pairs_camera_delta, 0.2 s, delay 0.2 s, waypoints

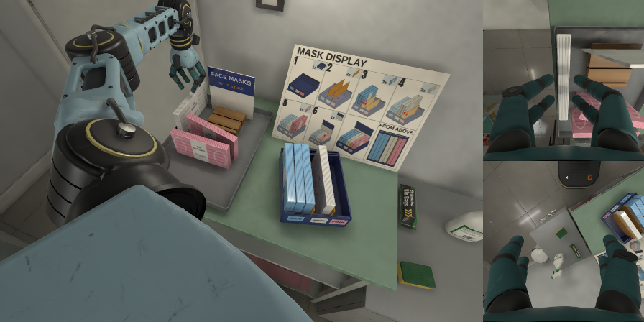R 406 103 212, 0 58 82, -62 -64 45, 112, tips 19 -66 131, 19 66 131, -19 66 131, -19 -66 131. L -173 -259 794, 0 58 82, 92 31 -23, 28, tips 19 22 131, 19 -22 131, -19 -22 131, -19 22 131. Base. Head 51 54. Camera 639, 0 -58 -82

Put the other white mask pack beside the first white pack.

R: position x=+1 y=+0 z=+0 rotation rx=-0.1 ry=+0.0 rz=+0.0 index index_x=+0 index_y=+0 index_z=+0 middle middle_x=+0 middle_y=+0 middle_z=+0 | L: position x=+0 y=+20 z=+28 grip=-1 thumb thumb_x=+0 thumb_y=-1 thumb_z=+0 index index_x=+0 index_y=+1 index_z=+0 middle middle_x=+0 middle_y=+1 middle_z=+0 ring ring_x=+0 ring_y=+0 ring_z=+0 | base forward=+0 left=+0 turn_left=+0.0 | head pan=-0.2 tilt=-0.1
